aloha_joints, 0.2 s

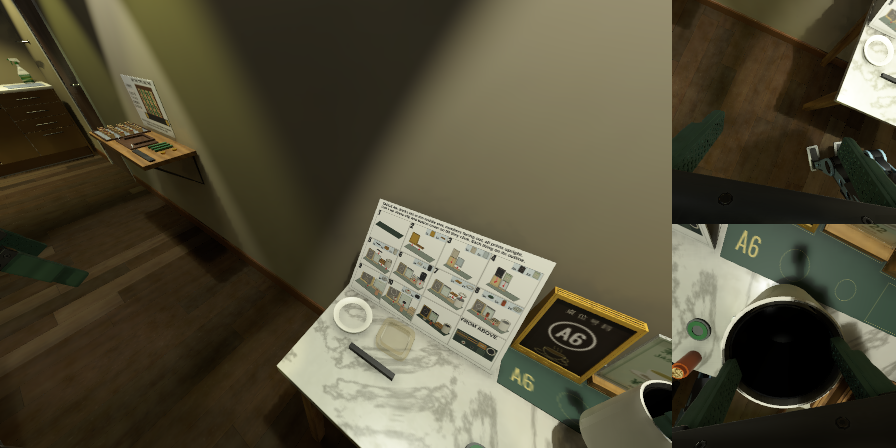R joints 114 99 -94 129 90 -90 24, 301 -458 232, 0 1 -100, 11 -99 -1, 87. L joints 145 99 -92 130 -78 94 -166, 343 421 393, 39 -15 -91, -35 -94 1, 110. Torso joints 460. Base. Camera 165 10 632, 78 9 -62, 12 -99 0
[2.527, 1.720, -1.603, 2.264, -1.357, 1.640, -2.897, 1.00, 1.989, 1.736, -1.640, 2.255, 1.569, -1.578, 0.412, 0.79, 0.460, 0.000, 0.000, 0.000]

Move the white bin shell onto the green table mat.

[2.525, 1.720, -1.605, 2.264, -1.359, 1.639, -2.897, 1.00, 2.035, 1.823, -1.657, 2.151, 1.565, -1.617, 0.307, 0.88, 0.461, 0.000, 0.000, 0.000]
